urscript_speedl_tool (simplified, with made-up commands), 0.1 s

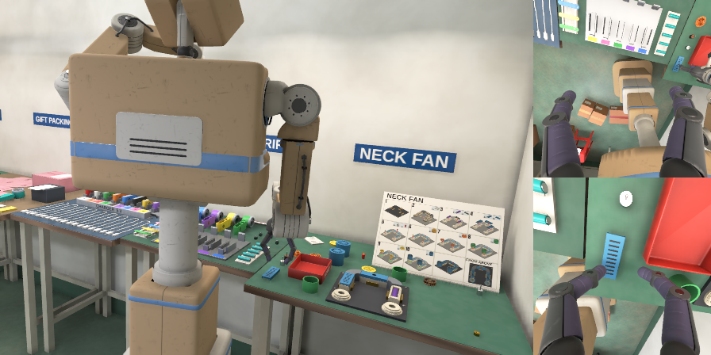R 71 495 1165, 0 100 0, 97 -1 -24, 43, tips 0 -30 146, 0 30 147. L -257 100 1283, 0 100 0, 99 0 -16, 126, tips 0 75 146, 0 -74 147. Base. Camera 558, 1 18 98, 100 -7 0

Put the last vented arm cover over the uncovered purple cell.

right: speedl(in_tool([-0.001, -0.032, 0.081, -0.01, 0.02, 0.40]), a=5)
right: rq_move(168)
right: set_thumb([0.000, 0.000, 0.000])
right: set_index([0.000, 0.000, 0.000])
left: speedl(in_tool([0.003, -0.004, 0.001, 0.00, 0.00, 0.00]), a=5)
left: rq_move(0)
left: set_thumb([0.000, 0.000, 0.000])
left: set_index([0.000, 0.000, 0.000])
set_base([0.000, 0.000, 0.00])
